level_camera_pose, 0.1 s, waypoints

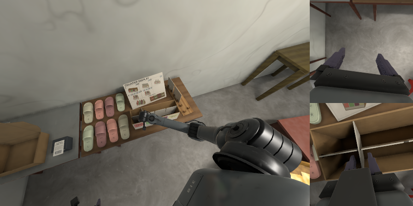R -100 887 352, -9 94 34, 96 0 27, 38. L -341 718 -202, -35 93 13, 91 30 29, 94. Base. Head -49 60. Camera 1785, 0 87 50, 100 0 0
R475722338491594534596500527038 L415680199465593513591530529094 B500500500 E500500

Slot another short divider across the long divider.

R476713338491594534596500527038 L415680199466593513591529530094 B501500500 E504501
